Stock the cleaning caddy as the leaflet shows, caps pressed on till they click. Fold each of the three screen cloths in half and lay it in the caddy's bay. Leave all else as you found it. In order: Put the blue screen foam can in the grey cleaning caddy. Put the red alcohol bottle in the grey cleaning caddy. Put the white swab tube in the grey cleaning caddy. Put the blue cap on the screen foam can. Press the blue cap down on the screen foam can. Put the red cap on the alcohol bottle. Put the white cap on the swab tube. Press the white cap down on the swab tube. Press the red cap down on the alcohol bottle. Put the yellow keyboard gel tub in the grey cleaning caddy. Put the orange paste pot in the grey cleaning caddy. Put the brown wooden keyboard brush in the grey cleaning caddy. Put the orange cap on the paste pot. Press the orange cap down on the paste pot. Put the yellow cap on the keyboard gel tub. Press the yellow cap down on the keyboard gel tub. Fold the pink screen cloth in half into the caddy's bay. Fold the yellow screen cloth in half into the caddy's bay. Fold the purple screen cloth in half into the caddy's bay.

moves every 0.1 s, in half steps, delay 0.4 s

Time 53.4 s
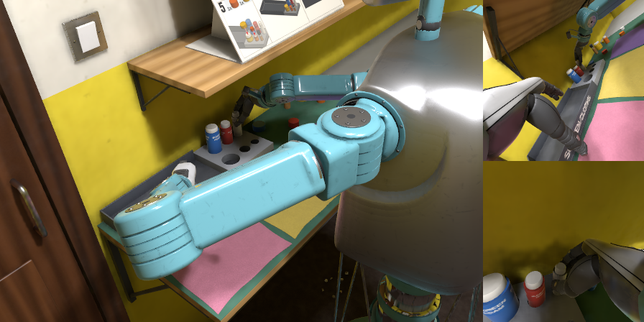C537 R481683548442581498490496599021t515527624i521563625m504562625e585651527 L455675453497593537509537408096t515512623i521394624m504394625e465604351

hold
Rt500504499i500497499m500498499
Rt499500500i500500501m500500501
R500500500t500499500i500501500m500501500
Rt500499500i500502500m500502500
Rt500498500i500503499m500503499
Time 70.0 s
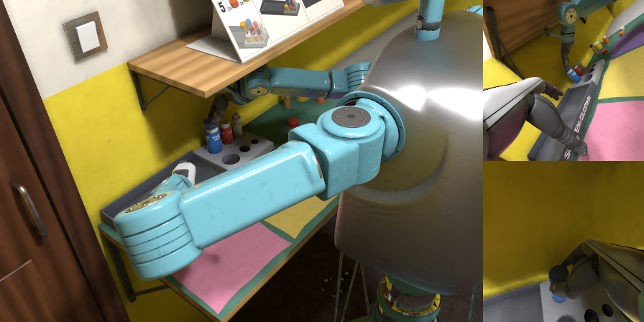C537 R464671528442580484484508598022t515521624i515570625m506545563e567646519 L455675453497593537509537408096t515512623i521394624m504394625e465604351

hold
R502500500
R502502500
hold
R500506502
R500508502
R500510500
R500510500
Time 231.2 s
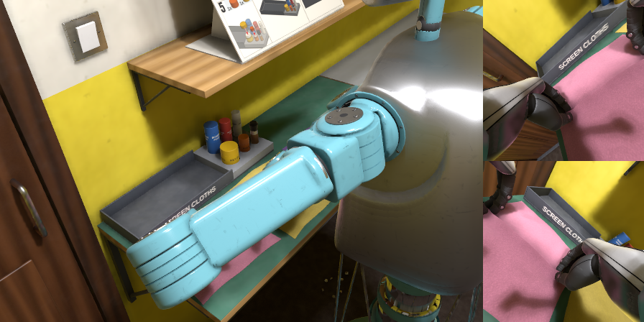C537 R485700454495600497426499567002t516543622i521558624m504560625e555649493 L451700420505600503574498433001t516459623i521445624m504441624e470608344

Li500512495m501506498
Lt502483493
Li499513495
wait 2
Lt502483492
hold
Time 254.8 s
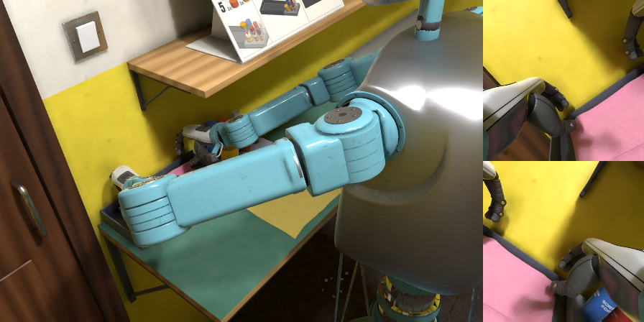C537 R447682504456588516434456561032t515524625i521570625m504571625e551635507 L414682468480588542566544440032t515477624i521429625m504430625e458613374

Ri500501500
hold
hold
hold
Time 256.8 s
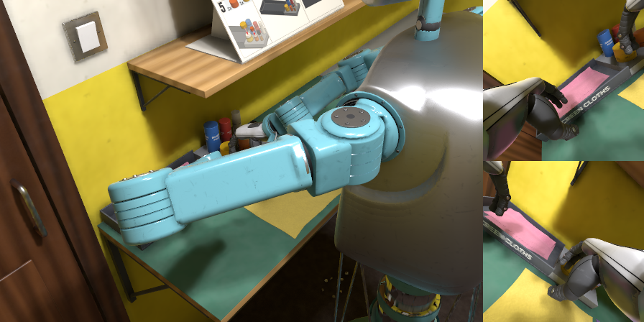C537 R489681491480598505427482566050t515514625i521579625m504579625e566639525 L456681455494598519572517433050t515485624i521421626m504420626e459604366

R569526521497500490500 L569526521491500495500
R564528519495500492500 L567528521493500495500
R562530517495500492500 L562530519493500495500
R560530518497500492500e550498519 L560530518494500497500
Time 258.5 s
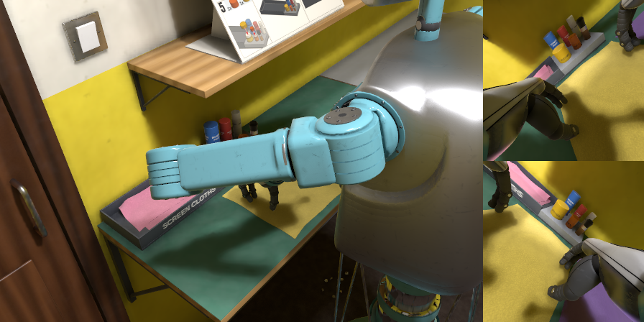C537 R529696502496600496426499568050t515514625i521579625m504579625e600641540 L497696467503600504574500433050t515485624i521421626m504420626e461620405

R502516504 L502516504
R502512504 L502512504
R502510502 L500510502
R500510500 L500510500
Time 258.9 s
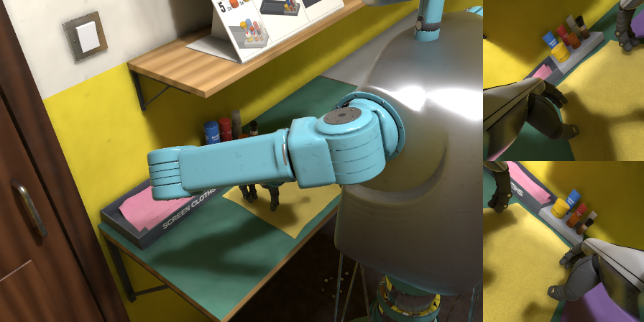C537 R530697503496600496426499568050t515514625i521579625m504579625e601641540 L497697467503600504574500433050t515485624i521421626m504420626e461622405

R500508500 L500508500
hold
R500506500
hold
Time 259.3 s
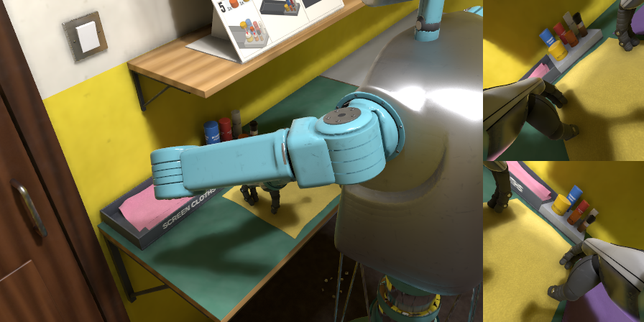C537 R530700503496600496426499568050t515514625i521579625m504579625e602642540 L497700468503600504574500433050t515485624i521421626m504420626e462623407

Rt500501500
Rm500501501
hold
Rt500503500i500498500m500500501 Lt500497500i500502500m500501500
Rt500509499i500494499m500498500 Lt500492500i500505500m500502500
Rt501515498i500491499m500496499 Lt501488499i500507499m500504500
Rt501516498i500492499m500495499 Lt501488499i500507499
R502506498500500498500t501516497i500491499m500492499 Lt501486497i500508498m500507499
Rt500508499i500495500 L502506498t500493499i500505500
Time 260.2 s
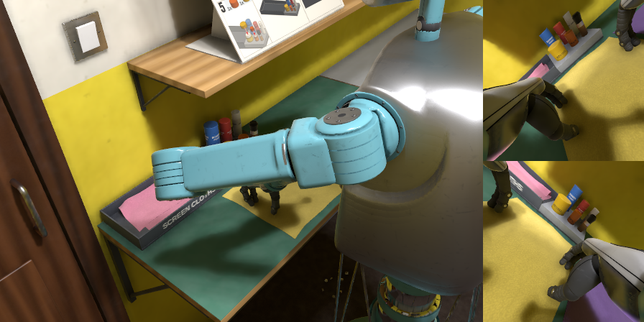C537 R530700504495600497426499568050t515514625i521579625m504578625e602642540 L497700468503600504574501433049t515486624i521421626m504421625e462623407

Rt500502500i500498500 Lt500499500i500502500
Rt499497501m500495500 Lt499512502i500493501m500500501
Lt499510502i500494501m500502501
Rt500496501i500501500 Lt499508501
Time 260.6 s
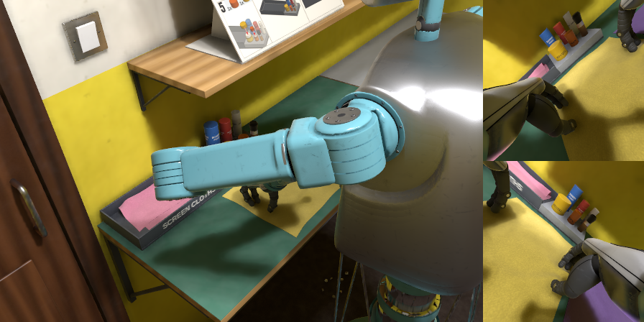C537 R530701504495600497426499568030t516528623i521569624m504577624e602642540 L497700468503600504574501433032t516473623i521429624m504423625e462623407

Rt500493502i500504501m500499501 Lt500506501m500503501
Rt500491501i500506501m500501501
Rt500491501 Lt500505501
Rt499491501i500503500 L504506496t500504500m500503500
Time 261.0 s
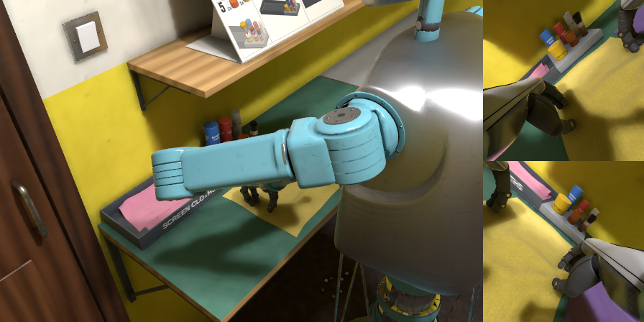C537 R530701504496600497426499568026t516529623i521567624m504573624e602642540 L497700468502600505574501433035t515476624i521427625m504424625e462623407

Rt499492501 Lt500504500
Rm501501501 Lm500504500
Rt500497500i500499500m501499500 Lt500501500m500502500
Rt500503500i500498500 Lt500492499i500505499m500504499
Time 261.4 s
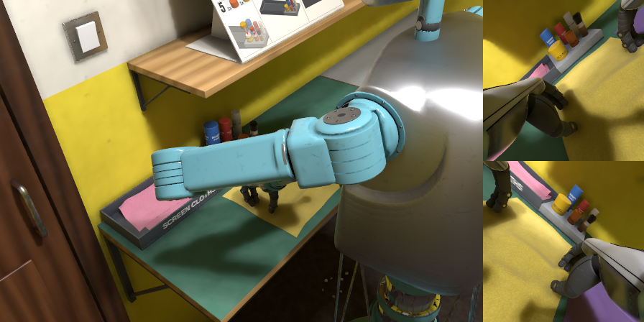C537 R530700504496600497426499568034t516524624i521572625m504573625e602642540 L497700468502600505574502433039t515480625i521426625m504425626e462623407

Rt500508499i500495500m500498500 Lt501484497i500509498m500506498
Rt500512498i500493499m500497500 Lt502478495i499513497m500508498
Lt501484496m500508498
Ri500496499m500495499 Lt500492498i500505499m500506499
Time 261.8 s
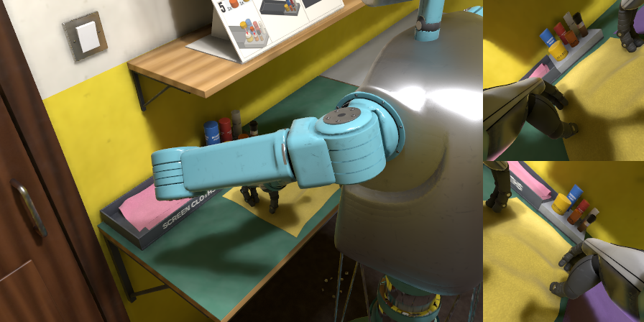C537 R530700504496600497426499568037t516522624i521573625m504573625e602642540 L497700468502600505574502433042t515482624i521426625m504425626e462623407

Lt499514504i501492503m500500502
Rt500499501i499500500m500496500
R502504498t500497501i500501500 Li500492502m500498502
Rt500496501i500502500m500498500
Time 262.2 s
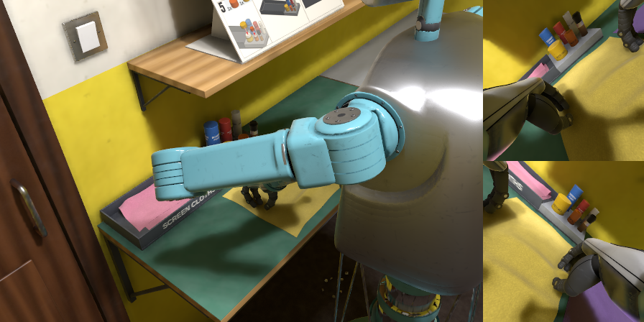C537 R530700504496600497426499568023t516532623i521567624m504573625e602642540 L497701468503600504574501433012t517462620i520439623m504431624e462623407

Ri500502501m500498500 Lm500498501
Rt500497501 Lt499504500m500497501
R500500500500500500500 L500500500500500500500t499504500
Lt499505500
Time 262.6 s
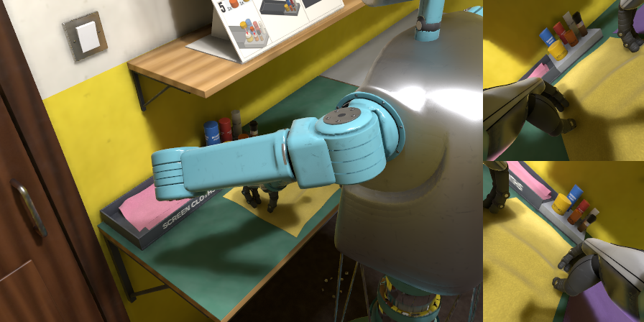C537 R530700504496600497426499568024t516531623i521567624m504571625e602642540 L497700468503600504574501433028t516474624i521430625m504431625e462623407

hold
Lt500500501
Lt500498500m500497501
hold
L500498500
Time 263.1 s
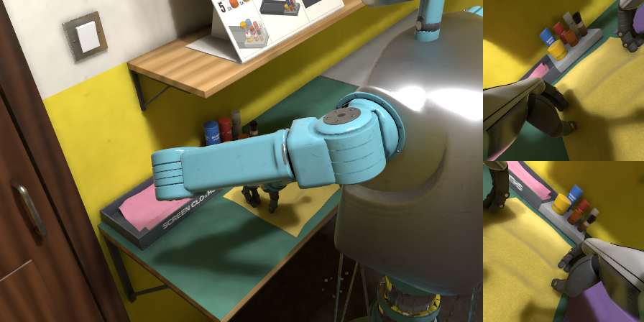C537 R530700504496600497426499568026t516529624i521569625m504570625e602642540 L497700468503600504574501433033t515478624i521430625m504430625e462623407

L500496498t501500500i500499500m500496501
L500496498500500498500t500503500i500497500m500494500
Lm500498499
Rt500498500 L500498500m500500499
Li500499500
Lt500504500i500496500m500498500
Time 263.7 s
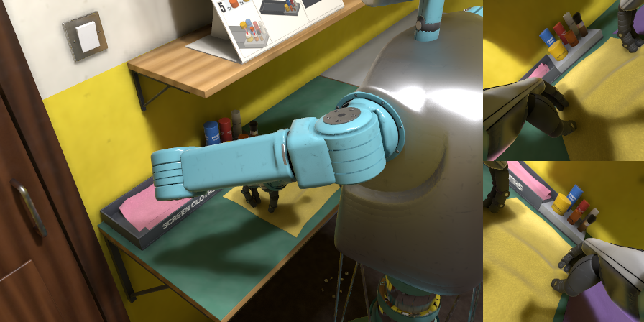C537 R530700504496600497426499568026t516528624i521569625m504570625e602642540 L497700468503600504574501433033t515477624i521430625m504427626e462623407

hold
hold
Lt500501500i500499500
Lt500504500i500497500m500496500
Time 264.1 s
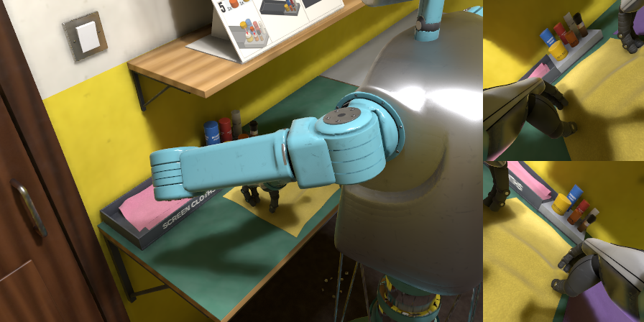C537 R530700504496600497426499568027t515528624i521569625m504570625e602642540 L497699468504600504574500433039t515480624i521427625m504426625e462623406

Li500497500
Lm500497500
Lt500501500i500499500m500500499
Lt501504500i500496500m500497500
hold
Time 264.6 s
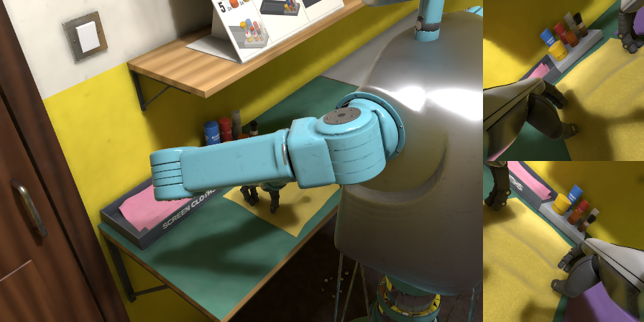C537 R530700504496600497426499568027t515527624i521569625m504570625e602642540 L497699468503600504574500433046t515483624i521423625m504423625e462623406

hold
hold
hold
Lm500499500
Lt500503500i500496500m500496500
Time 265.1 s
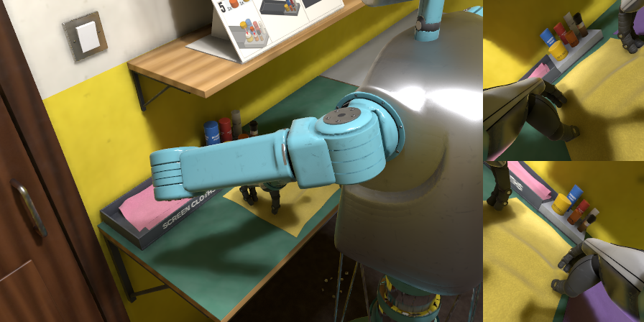C537 R530700504496600497426499568027t515527624i521569625m504570625e602642540 L497699468503600504574500433056t515489624i521418625m504418625e462623406

hold
Li500497500
hold
Lt500501500
hold
L500502500
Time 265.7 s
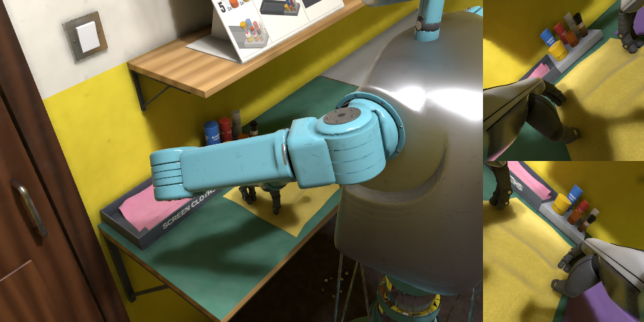C537 R530700504496600497426499568027t515527624i521569625m504570625e602642540 L497699468503600504574500433064t515492624i521413625m504413625e462623406

L500504500
L500506500
L500508500
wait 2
Lt500498500i500501500m500501500
Lt500496500i500502500
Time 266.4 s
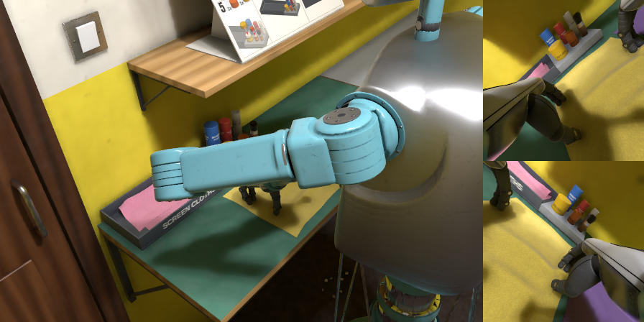C537 R530700504496600497426499568027t515527624i521569625m504570625e602642540 L497700468503600504574500433065t515493624i521413625m504413625e462623406

Lt500489500i500506500m500503500
Lt501484499i500510500m500506500
L502504498t501485499i500509500
Lt501484498i500510499m500509500
Lt500492499m500509500
Lt499497499
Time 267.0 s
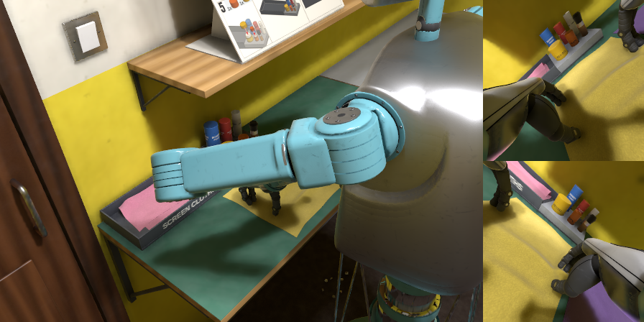C537 R530700504496600497426499568027t515527624i521569625m504570625e602642540 L497700468503600505574501433060t515490624i521415625m504414625e462623406

Lt499504501i500499500m500505500
Lt499511502i500495501m500502500
Lt499513502i500493501m500501500
Lm500501500
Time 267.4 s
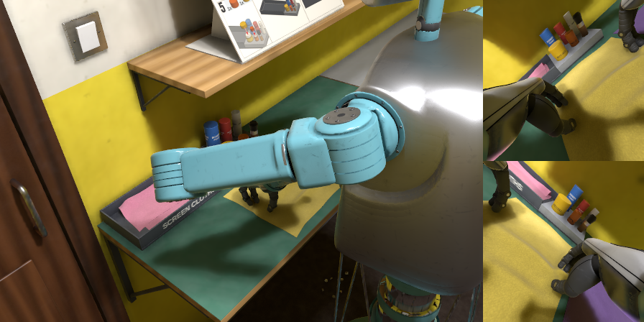C537 R530700504496600497426499568027t515527624i521569625m504570625e602642540 L497700468503600505574501433034t516472623i521427625m504419625e462623406

Lt500507500i500497500m500501500
Lt500506500
Lt500506500
Lt500501500i500502500m500503500
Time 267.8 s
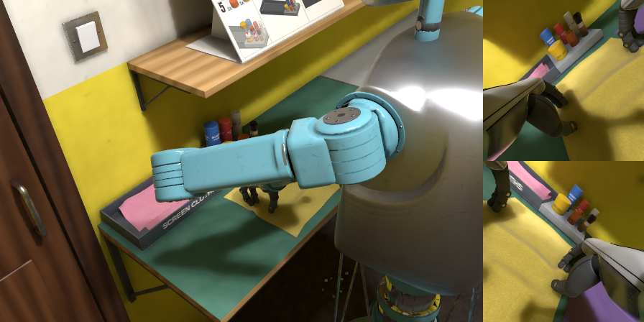C537 R530700504496600497426499568027t515527624i521569625m504570625e602642540 L497700468503600505574501433042t515480624i521424625m504420625e462623406

Lt500494500i500503500m500501500
Lt501487498i500507499m500503499
Lt501481497i500510498m500506499
Lt502478495i500513498m500509499
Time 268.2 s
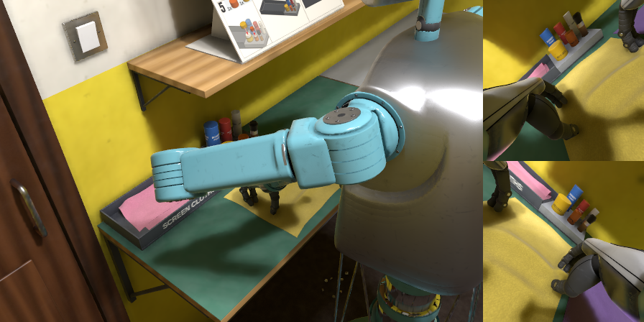C537 R530700504496600497426499568027t515527624i521569625m504570625e602642540 L497700468503600505574501433050t515486624i521421625m504420625e462623406

Lt501484496m500509499
Lt501489497i499508499m500509499
Lt498515504i500493502m500503501
Lt498515505i500494502
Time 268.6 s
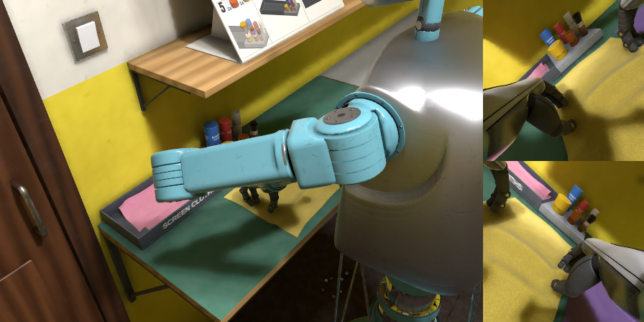C537 R530700504496600497426499568027t515527624i521569625m504570625e602642540 L497700468503600505574501433031t516472623i521430624m504421624e462623406

hold
Lm500503501
Lt500503500m500504501
Lt500503500
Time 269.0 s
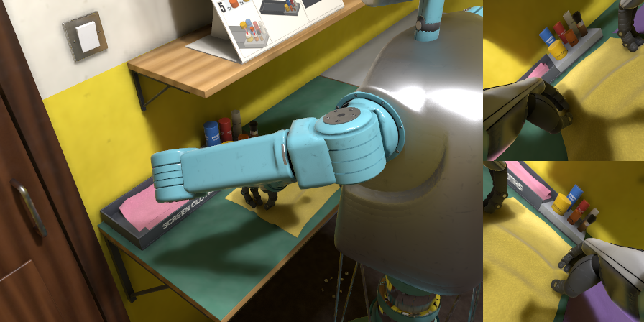C537 R530700504496600497426499568027t515527624i521569625m504570625e602642540 L497701468503600505574501433020t516466622i521434624m504428624e462624406

Lt500503500
Lt500501500m501503500
Lm501504500
hold
R502504498i500499500 L504506498500502500500t500499500m500503500
Lt501496499i500502499m500503499
Rt500505499i500496499m500499500 Lt501489498i500507499m500505499
Rt501510498i500493498m500497499 L504506498500500498500t502482496i500511498m500507498
Rt501513497i500491498m500496499 Lt502483495i500511497m500508497
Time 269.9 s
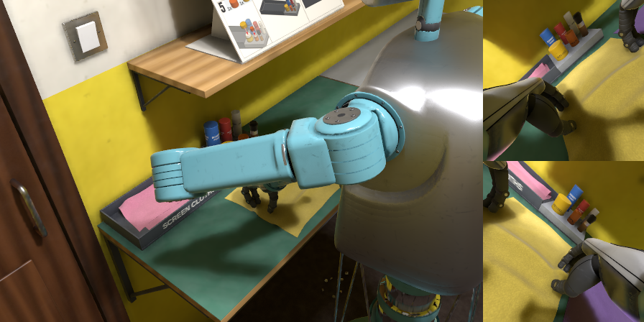C537 R530700504496600497426499568027t515527624i521569625m504570625e602642540 L497700468503600505574501433031t515476624i521431625m504430626e462623406

Rt502517495i500488497m500493499 Lt501485495i500510497m500509497
Rm500493499 Lt500493498i500505499m500507499
Rt501508497 Lt499501501i500500501m500503500
Rt500504499 Li500500501m500502501
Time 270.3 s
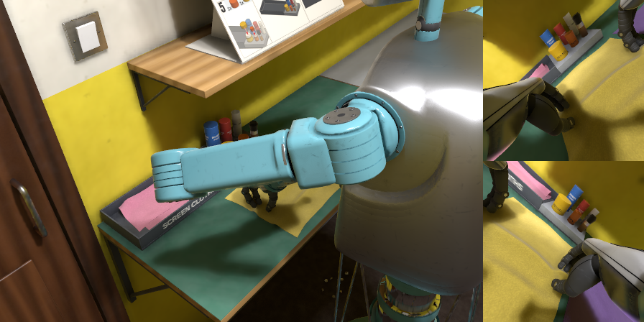C537 R530700504496600497426499568023t516530623i521566625m504570625e602642540 L497700468502600505574502432018t516467622i521437624m504431625e462624406

Rt500502500i500497500m500498500 Lt500503502
Rt500506499i499495499m500497500 Lt500503502i500500501m500502501
L500502500t500503502i500499501
Rt500505499 Lt499503502
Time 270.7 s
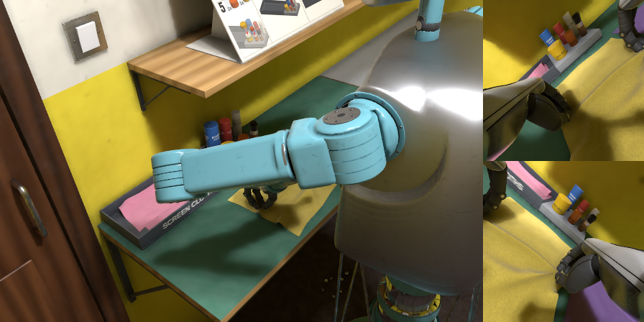C537 R530701504496600497426499568004t517542620i521558623m504564624e602643540 L497701468502600505574502432000t516456619i521444623m504439623e462624406

Rt500502500i500496499 Lt499503502i500499501
Rt500499501i500498500 Lt500503501
Rt500497502i501500501m500500501 Lt500503501i500499501m500501501
Rt500496501m500501501
Rt500497501i500501501 Li500499500
Rm500500501
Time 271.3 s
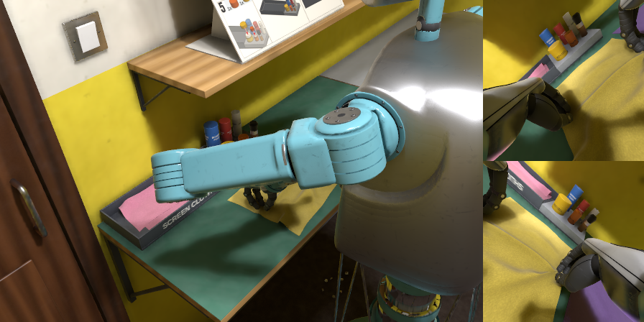C537 R530701503496600497426499568003t515541622i520557624m504561624e602643540 L497701468502600505574502432006t516462623i521442625m504440624e462624406

Lm500501500
Rt500498501 Lt500502500
L502504498496500496500
L500502500489500489500
L500500500486500485500i500499500
L500500500488500485500t500503501i500497501m500499501
L500500500491500489500t500506501i500493501m500495501
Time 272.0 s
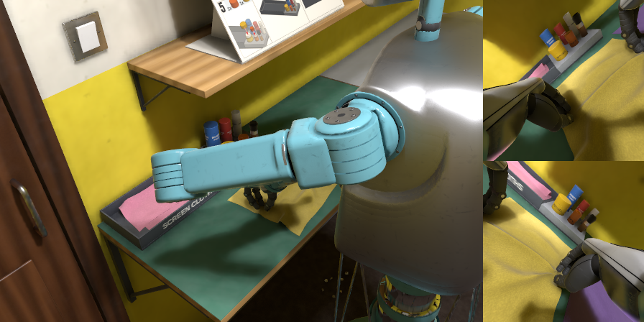C537 R530700504495600497426499568007t515537623i521558625m504560625e602642540 L497700468502600505574502432008t515464624i521441625m504440625e462624406

Lt500508500i500492500m500493500
L502502498t500506500m500493500
Li500494500m500493501
Lm500494501
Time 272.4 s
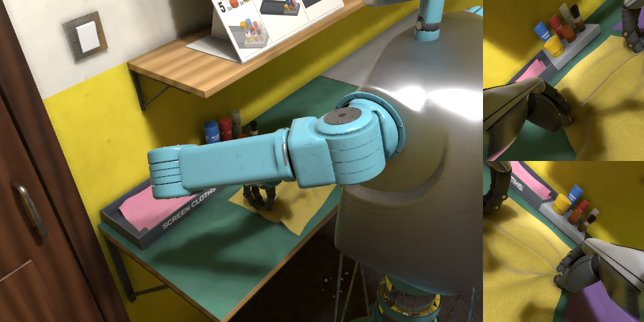C537 R530700504496600497426499568007t515537624i521558625m504560625e602642540 L497700468511599497573490433012t515466624i521440625m504439625e461621406

Li500496500m500494501
Lt500503500i500493500m500492501
Li500493501m499492502
L498500502t500505500i500491501m499489502
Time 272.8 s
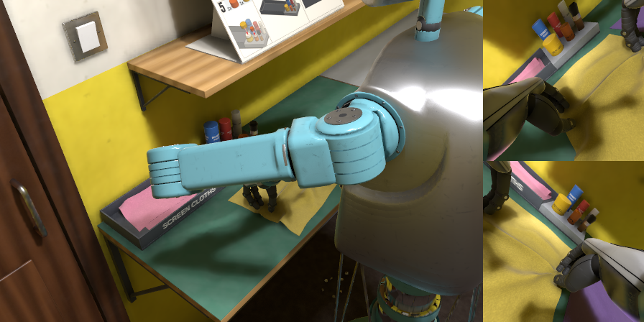C537 R530700504495600497426499568007t515537624i521558625m504560625e602642540 L498700467513599495573488433024t515473624i521434625m504434624e461621406

L498500500502500502500i500492501
L498502500t500505500i500490500m500488501e500498504
L500502500502500502500i500493500m500490501
Lm500490501
hold
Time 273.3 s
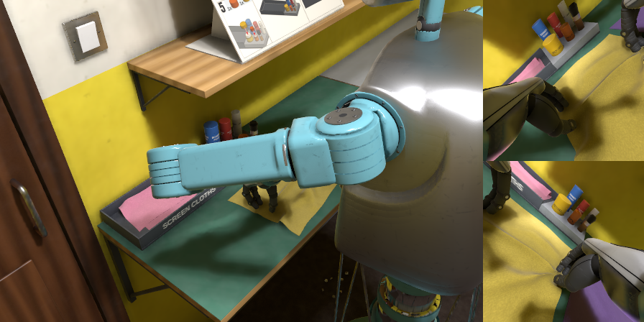C537 R530700503495600497426498568007t515537624i521558625m504560625e602642540 L498700467513599495573488433031t515476624i521429625m504430624e461620406

Lt500503500i500497500m500491501
L500504500502500502500
L502504498t500505500i500496500m500489501
L502502498i500499500
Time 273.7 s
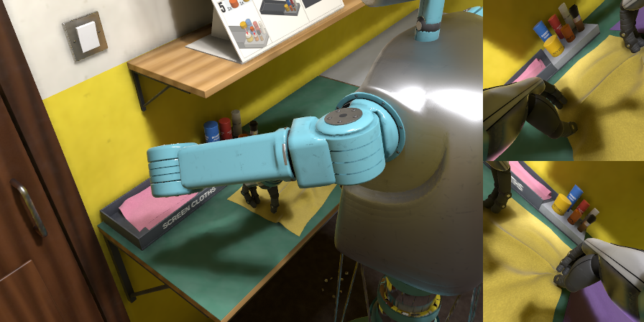C537 R530700503496600497426499568007t515537624i521558625m504560625e602643540 L498700467511599497573490433044t515480624i521420625m504423625e461620406

L502502498t500505500i500499500m500489501
L502502498i500501500
Lm500491502
Li500501500m500493502
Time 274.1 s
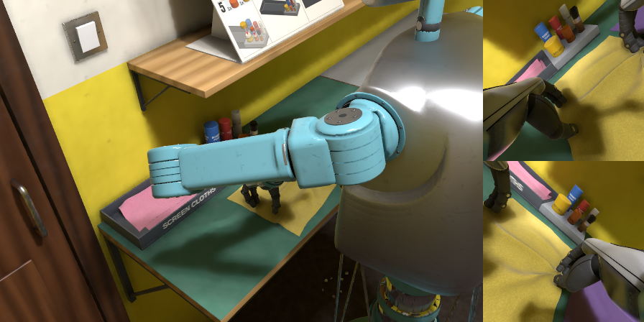C537 R530700503495600497426499568007t515537624i521558625m504560625e602643540 L499700466510599498573491433051t515484624i521417625m504419624e461621406

hold
L498504500m500494502
L498504500500500500500m500495501
Lm500495501
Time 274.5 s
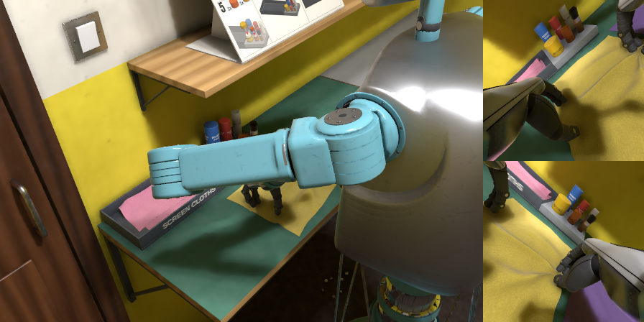C537 R530700503495600497426498568007t515537624i521558625m504560625e602643540 L499699466510599498573491432056t515488624i521418625m504415625e461621406

Lm500496501
L498506502500500500500
L500508500502500504500m500497501
L502508498507500509500
L502510498511500511500m500497501
L502508498511500511500
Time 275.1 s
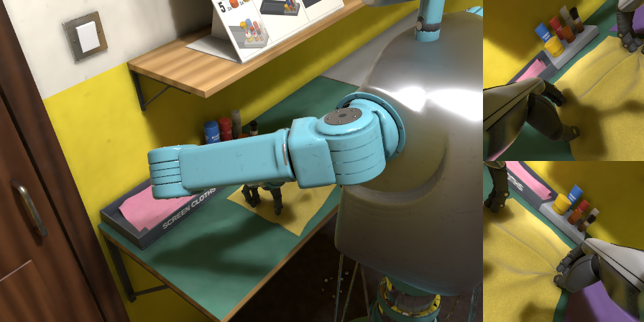C537 R530700504495600497426499568007t515537624i521558625m504560625e602643540 L499699466510600499573492432056t515488624i521418625m504416626e461621406

L502506500507500507500m500497501
Lt500498500i500502500m500501500
L496506502t501495500i500503500
Lt502487499i500508499m500506498
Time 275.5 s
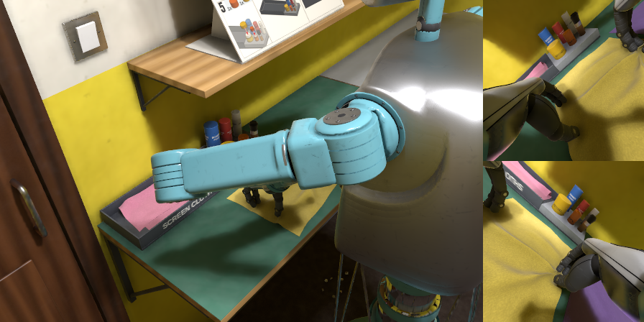C537 R530700503495600497426499568007t515537624i521558625m504560625e602643540 L499700466503600505574501432055t515488624i521418625m504417625e462624406

L494506503t502478497i500513498m500508498
L492506505t502474496i500514498m500509498
L491504507t502475495i500511498m500508499
L493504507t501482496i500509499m500508499
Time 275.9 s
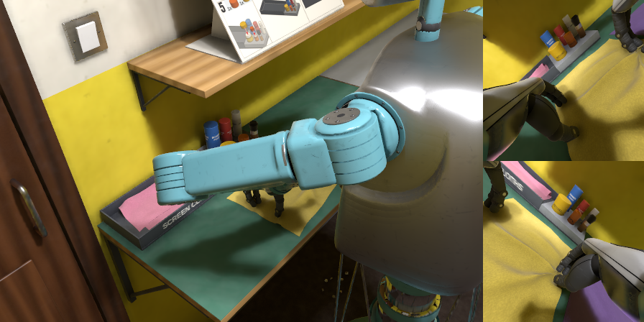C537 R530700503495600497426499568007t515537624i521558625m504560625e602643540 L499700466501600506573503432055t514488624i521420625m504417626e462625406

L496500504502500502500t500495499i500504500m500506500
L496500502t500501502i500501501e503496506
L496500502t499507503i500497501m500501501
L496500504t499512504i500495502
